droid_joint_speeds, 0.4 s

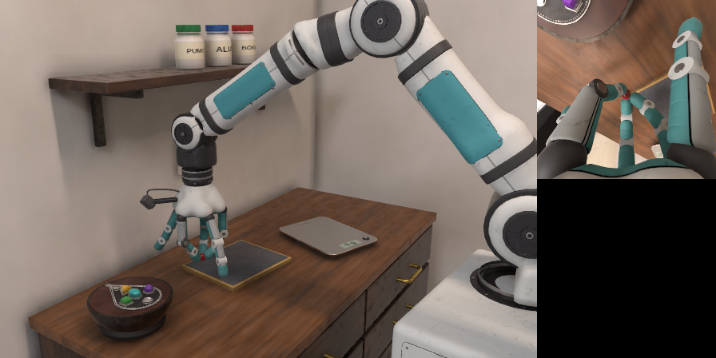R joints -13 32 91 0 56 103, 626 131 104, 0 0 -100, 1 -100 0, 10, tips 0 -13 146, 95 -31 143, 7 10 146, -7 11 146, -90 -29 145. Torso joints 623. Base. Camera -102 784 540, 62 -73 -28, -77 -64 -1

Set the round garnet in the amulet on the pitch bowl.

[-0.40, 0.14, -0.24, -0.01, 0.10, 0.70, 1.00, 0.000, 0.000, 0.000, 0.000, 0.000, 0.000, 0.000, 0.000, 0.000, 0.000, 0.000, 0.000, 0.000, 0.000, 0.000, 0.000, 0.000, 0.000, 0.000]
